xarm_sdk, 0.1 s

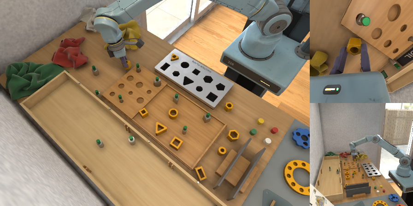R 588 -346 53, 1 28 -96, 60 76 23, 35. Base. Camera 918 157 737, -35 -36 -87, -68 73 -3
arm.set_servo_cartesian([588.0, -346.1, 52.8, 166.5, -9.6, 144.0])
arm.set_gripper_position(410)
base.move(0.0, 0.0, 0.0)

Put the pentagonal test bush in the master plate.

arm.set_servo_cartesian([587.9, -345.1, 61.8, 166.5, -9.5, 143.9])
arm.set_gripper_position(0)
base.move(0.0, 0.2, 0.0)
